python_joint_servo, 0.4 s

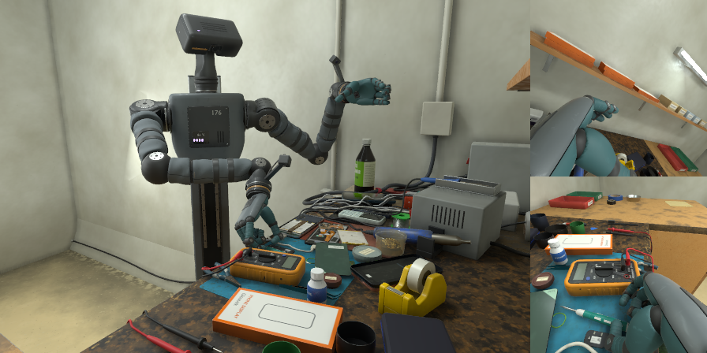R joints 64 -6 -90 83 16 -100 149, 476 110 15, 45 35 -82, 61 -79 0, 12, tips 18 29 106, 17 68 109, 6 44 74, -10 40 66, -21 39 60. L joints -28 48 87 132 88 -64 70, 322 387 356, 79 -56 -24, -61 -76 -23, 96, tips 15 12 123, 21 -106 124, 4 -106 125, -13 -107 122, -28 -104 102. Torso joints 633. Camera 1174 -45 342, -96 20 -22, 20 98 -1
right.servo_j([1.109, -0.099, -1.571, 1.451, 0.280, -1.750, 2.604])
right.gripper.move(0.012)
right.move_thumb(0.018, 0.029, 0.106)
right.move_index(0.017, 0.068, 0.109)
right.move_middle(0.006, 0.044, 0.074)
right.move_ring(-0.010, 0.040, 0.066)
right.move_little(-0.021, 0.039, 0.060)
left.servo_j([-0.480, 0.832, 1.510, 2.300, 1.529, -1.112, 1.226])
left.gripper.move(0.096)
left.move_thumb(0.015, 0.012, 0.123)
left.move_index(0.021, -0.106, 0.124)
left.move_middle(0.004, -0.106, 0.125)
left.move_ring(-0.013, -0.107, 0.122)
left.move_little(-0.028, -0.104, 0.102)
torso.move(0.633)

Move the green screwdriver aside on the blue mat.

right.servo_j([1.071, -0.114, -1.594, 1.412, 0.251, -1.718, 2.623])
right.gripper.move(0.011)
right.move_index(0.017, 0.066, 0.108)
left.servo_j([-0.480, 0.831, 1.511, 2.298, 1.531, -1.112, 1.223])
